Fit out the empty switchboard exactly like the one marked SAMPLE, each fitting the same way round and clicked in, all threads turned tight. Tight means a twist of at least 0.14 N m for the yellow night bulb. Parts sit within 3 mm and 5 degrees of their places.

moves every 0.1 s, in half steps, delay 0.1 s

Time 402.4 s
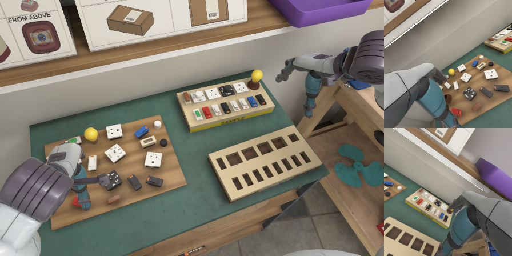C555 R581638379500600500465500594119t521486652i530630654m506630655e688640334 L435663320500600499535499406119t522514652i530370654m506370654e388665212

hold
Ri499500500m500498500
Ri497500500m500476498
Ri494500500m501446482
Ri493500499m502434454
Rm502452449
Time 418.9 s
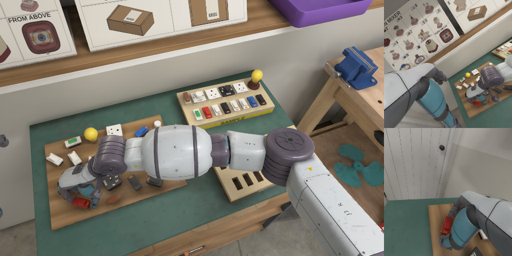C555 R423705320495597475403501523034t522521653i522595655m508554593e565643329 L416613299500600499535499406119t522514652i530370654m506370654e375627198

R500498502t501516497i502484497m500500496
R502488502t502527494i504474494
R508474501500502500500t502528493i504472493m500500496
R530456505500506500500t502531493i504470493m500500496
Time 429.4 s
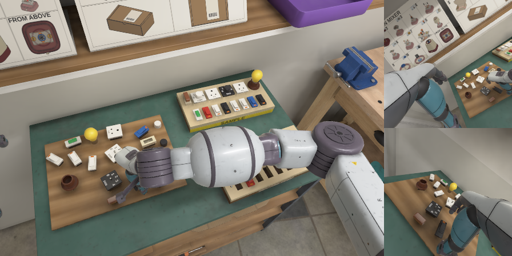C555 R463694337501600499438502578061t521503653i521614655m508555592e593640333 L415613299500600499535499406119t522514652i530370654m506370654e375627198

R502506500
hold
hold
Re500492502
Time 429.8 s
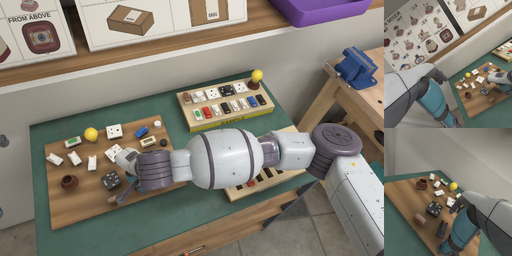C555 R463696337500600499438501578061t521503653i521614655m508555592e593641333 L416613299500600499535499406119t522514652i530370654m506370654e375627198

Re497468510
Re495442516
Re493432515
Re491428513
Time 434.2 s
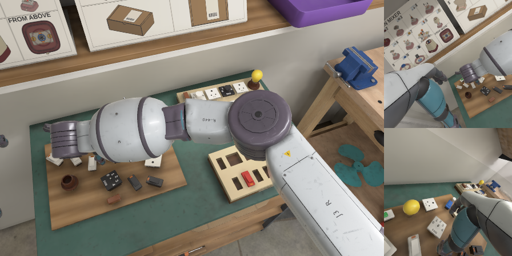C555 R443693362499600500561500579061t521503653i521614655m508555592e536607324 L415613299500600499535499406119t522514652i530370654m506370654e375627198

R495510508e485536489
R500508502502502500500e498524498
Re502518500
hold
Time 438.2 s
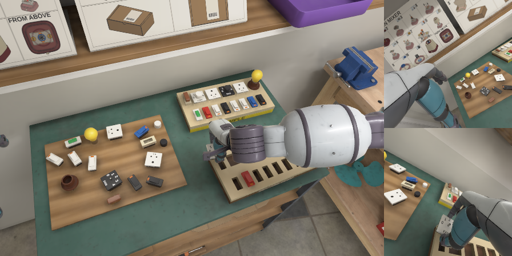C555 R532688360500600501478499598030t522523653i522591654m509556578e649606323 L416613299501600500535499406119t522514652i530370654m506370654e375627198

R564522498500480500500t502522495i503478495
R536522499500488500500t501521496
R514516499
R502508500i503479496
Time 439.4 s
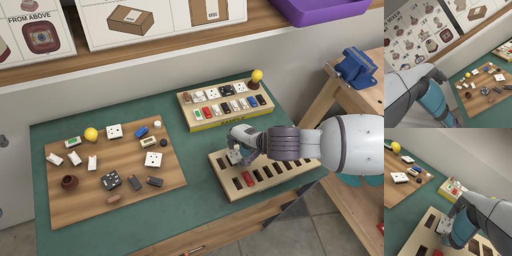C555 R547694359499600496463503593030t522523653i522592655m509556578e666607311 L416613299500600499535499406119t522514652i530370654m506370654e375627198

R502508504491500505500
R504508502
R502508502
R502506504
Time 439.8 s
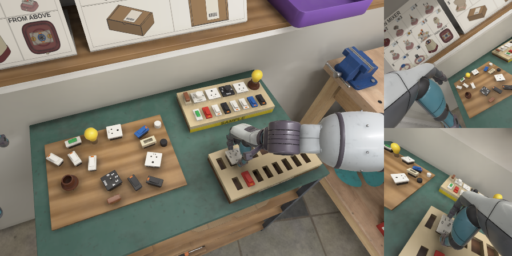C555 R547696360495599490463508592030t522523653i522592655m509556578e667608311 L416613299500600499535499406119t522514652i530370654m506370654e375627198

R503504508
R505502509
R504504504502500498500t501519497
R500506500509500495500
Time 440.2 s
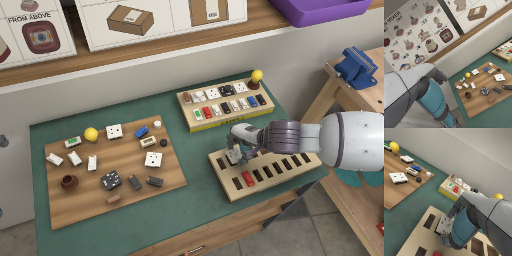C555 R547697361495599490463508592031t522523653i522591655m509556578e667608311 L416613299501600499535499406119t522514652i530370654m506370654e375627198

R498510496513500493500
R497512494513500493500
R497512494511500495500i502482496
R498508496506500497500
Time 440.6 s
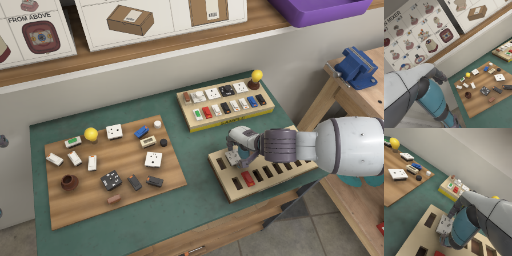C555 R547699360500600498463502593031t522522653i522591655m509556578e665609312 L416613299501600499535499406119t522514652i530370654m506370654e375627198

R498506496
R498506496
hold
hold
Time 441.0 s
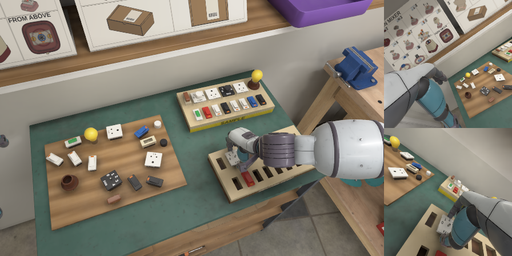C555 R547699360500600500463500593031t522523653i522591654m509556578e665610313 L416613299500600499535499406119t522514652i530370654m506370654e375627198

Rt501514498i502486498
R500504498t500504500i500496500
R500502498t500499500i500501500
hold
R498500500i500501500
R498496500t500499500i500501500
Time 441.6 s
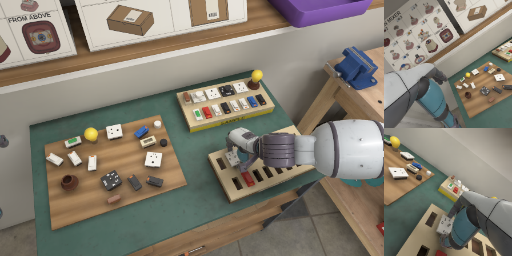C555 R547699360500600500463500593033t522521653i522593654m509556578e665610313 L416613299500600499535499406119t522514652i530370654m506370654e375627198

R500478500t500497500i500503500e498486500
R500462500t500493500i500507500m500499505e500478498
R500458504t500491500i500510500m500500507
R495468514t500494500m500500507
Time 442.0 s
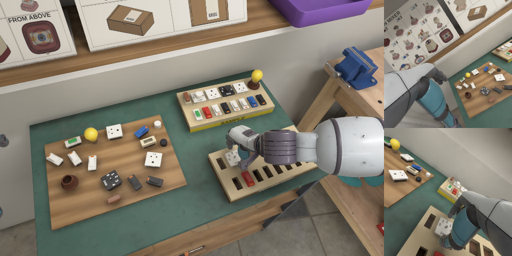C555 R547696360501600500463500593036t521519653i522595655m509556579e665607312 L416613299500600499535499406119t522514652i530370654m506370654e375627198

R484482547m500500507
R471498574i500501500m500499506
R474516570500498502500m500499505
R482528547m500499504
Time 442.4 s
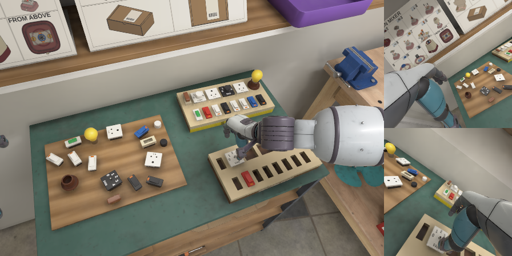C555 R545690366500600500463500593047t522512653i522604655m509555588e661606315 L416612299500600499535499406119t522514652i530370654m506370654e375627198

R494530522e485506511
R499526506
R500528498
R498530498
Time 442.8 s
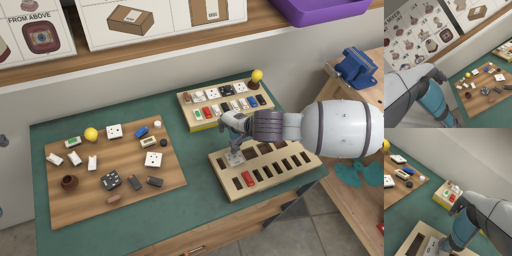C555 R541696375500600499462501592047t521512653i521604655m508554593e657607318 L416613299500600499535499406119t522514652i530370654m506370654e375627198

R500536500
R502540500t502501500
R504540498
hold
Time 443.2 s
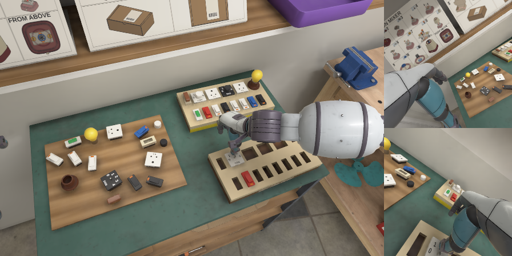C555 R541697375500600498461502592048t519510653i521604655m508554593e655608319 L416613298500600500535499406119t522514652i530370654m506370654e375627198

Rt505503501
hold
R506534499t504504501i500498500
R506522501t503504501i500497500
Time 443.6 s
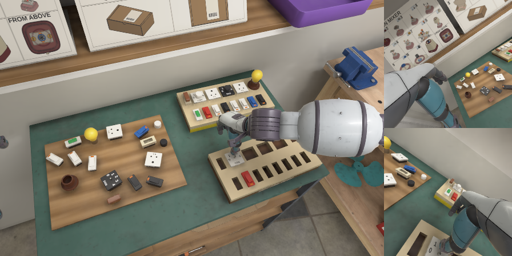C555 R540698375501600496461504592048t519511652i521604655m508554593e655607319 L416613298501600499535499406119t522514652i530370654m506370654e375627198

R504508500t503511501i501490500m500500497
R502494498t503519499i502483499m500499496
R499480492509498507500t502502500i500501500m500500501
R490456473509492513500t501496500
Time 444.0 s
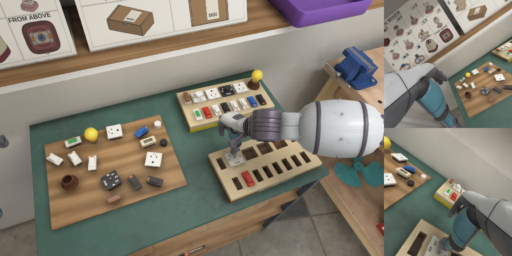C555 R541697375501600497462503592034t521519653i522594654m509554591e656608319 L416613299501600499535499406119t522514652i530370654m506370654e375627198

R481438446506484521500e545484468
R471434417501474532500
R463442396498468540500
R460466388494468544500
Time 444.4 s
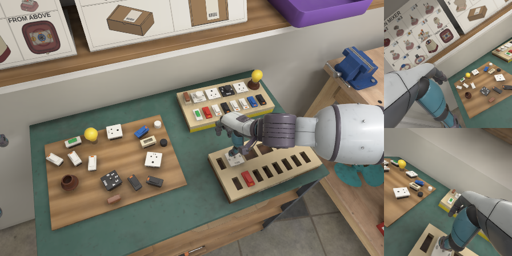C555 R536685364486599500451493587041t522516653i522600655m508554593e665606312 L416612299501600500535499406119t522514652i530370654m506370654e375627198

R458484392490468543500
R464496412491474537500
R474500437491480527500
R483504462492488517500
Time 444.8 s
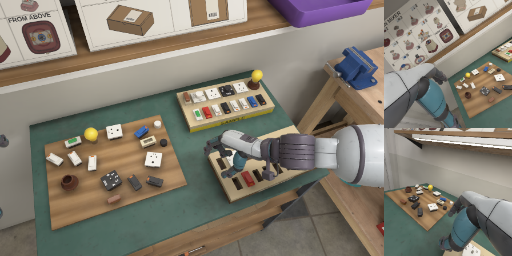C555 R527680344462592492438481576042t522515653i522601655m508554593e675611304 L416613299501600499535499406119t522514652i530370654m506370654e375627198

R493504483
R498504496
R500504500
Re496490504
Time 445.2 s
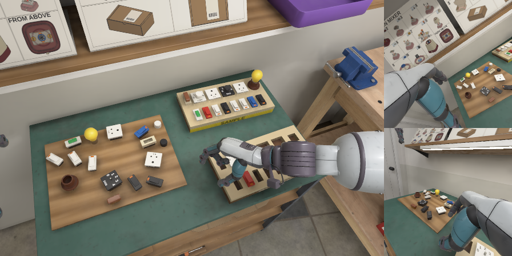C555 R524680337453587486435477573042t522515653i522601655m508554593e676613303 L416613299501600499535499406119t522514652i530370654m506370654e375627198

hold
hold
hold
hold
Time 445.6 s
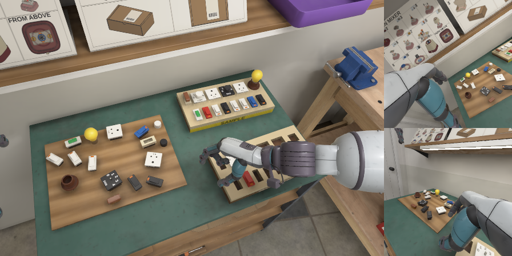C555 R524680337453587486435477573042t522515653i522601655m508554593e675611303 L416613299500600499535499406119t522514652i530370654m506370654e375627198

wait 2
R498500498498500502500
R494500495494502503500
R492498495490502503500
R489496493486504505500
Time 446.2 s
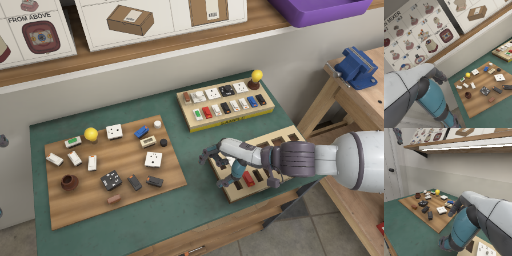C555 R523680336452586483436479574042t522515653i522601655m508554593e675612303 L416613299500600499535499406119t522514652i530370654m506370654e375627198

R485494491481506506500
R483494486477506508500
R481490486475508510500
R477488486471510511500
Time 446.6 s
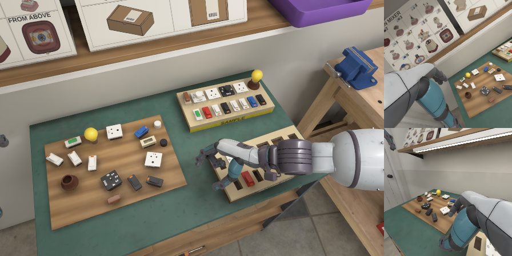C555 R521679334448581475440486578042t522515653i522601655m508554593e674612305 L416613299500600499535499406119t522514652i530370654m506370654e375627198

R475486486467510513500
R471484485463512513500e485494515
R469480487459514514500e482492516
R467478489455516514500e482494516
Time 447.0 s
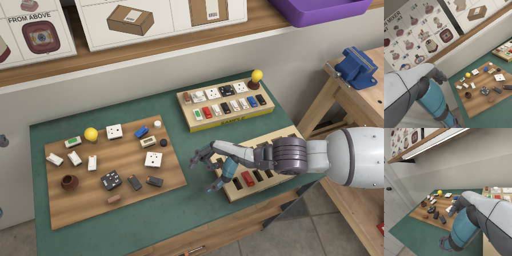C555 R514675329437566459448503585042t522515653i522601655m508554593e671612307 L416613299500600499535499406119t522514652i530370654m506370654e375627198

R467476491450518516500e480496516
R465470493448518515500
R464470495444518515500
R464468501440522517500e476496518
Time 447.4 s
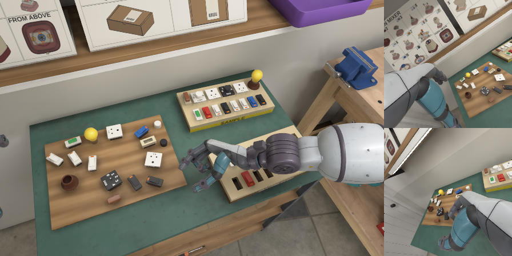C555 R507669327426544449456527586042t522515653i522601655m508554593e667610311 L416613299500600499535499406119t522514652i530370654m506370654e375627198

R463468507438524516500e476494518
R461468510436524514500e474496520
R463470515434524514500e474498520
R464472521432526514500e472496520
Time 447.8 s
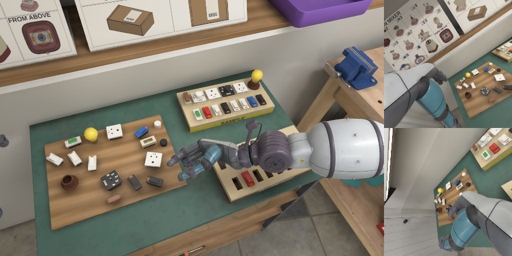C555 R498660328414510450465559572042t522515653i522601655m508554593e662610315 L416613299500600499535499406119t522514652i530370654m506370654e375627198

R465472529430528514500e470492519
R465476531426530513500e466490521
R467484535425530511500
R468488539425532511500
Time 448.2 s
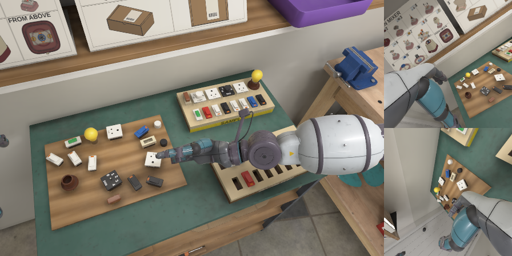C555 R489653335406476476469589534042t522515653i522601655m508554593e655609319 L416613299500600499535499406119t522514652i530370654m506370654e375627198

R470492543425532511500
R472500544423532509500
R476508544423534509500
R478512542423536509500
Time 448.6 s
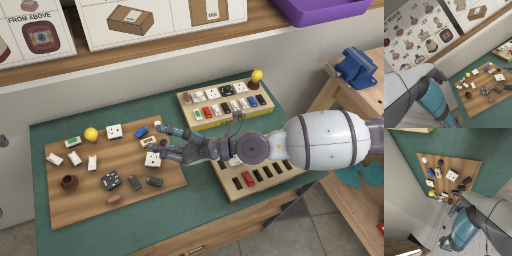C555 R483651347407466516464593488042t522515653i522601655m508554593e649608323 L416613299500600499535499406119t522514652i530370654m506370654e375627198

R480522538423536507500
R483526537423536507500e464488517
R483530533425536505500e462490517
R487538527425536505500e464490515
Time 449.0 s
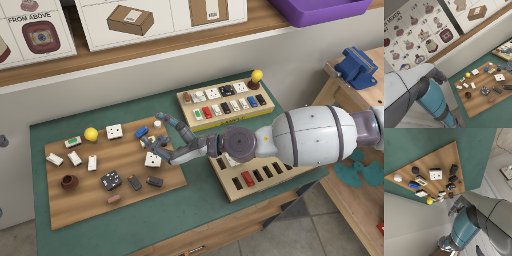C555 R479656357419482556450571451042t522515653i522601655m508554593e641605327 L416613299500600499535499406119t522514652i530370654m506370654e375627198

R488540521425536505500e463488515
R491544515427538503500e463486515
R493546507430538502500
R494542503434538502500
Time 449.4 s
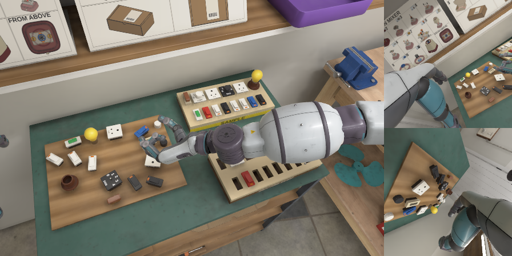C555 R478666361435512575435541437042t522515653i522601655m508554593e633604330 L416613299500600499535499406119t522514652i530370654m506370654e375627198

R496542498436538502500
R497544492436538500500
R497540488440538500500
R498538482442536499500
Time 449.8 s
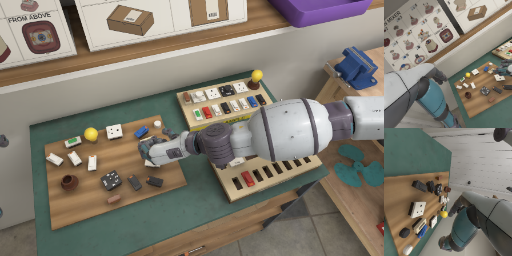C555 R478678361459554574415507448042t522515653i522601655m508554593e626602332 L416613299500600499535499406119t522514652i530370654m506370654e375627198

R498538478444536497500e469486507
R498532478448536497500e467484507
R498530474452534498500e473488506
R501528472456532496500e473492506
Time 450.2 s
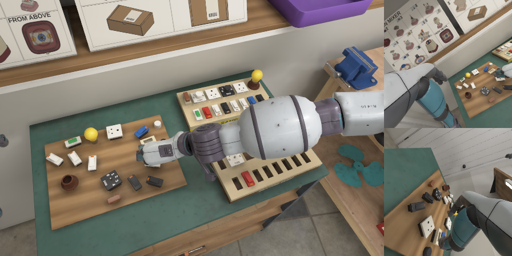C555 R478687355478581554404492473042t522515653i522601655m508554593e619600334 L416613299500600499535499406119t522514652i530370654m506370654e375627198

R498520474458530496500e473490506
R498522474460530494500e473492506
R498516474464528495500e478492504
R498510474468524495500e480490502
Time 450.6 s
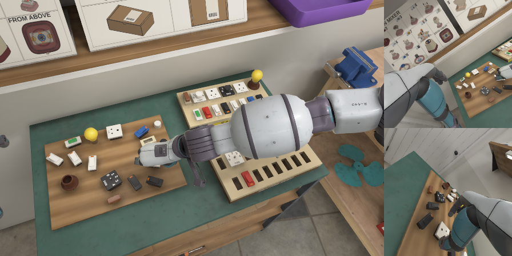C555 R478692349491595531400491498042t522515653i522601655m508554593e614598335 L416613299500600499535499406119t522514652i530370654m506370654e375628198

R498514476472522495500e484494503
R498510480476520496500e484496503
R500510480478518496500e488496501
R499506484482514496500e490496501
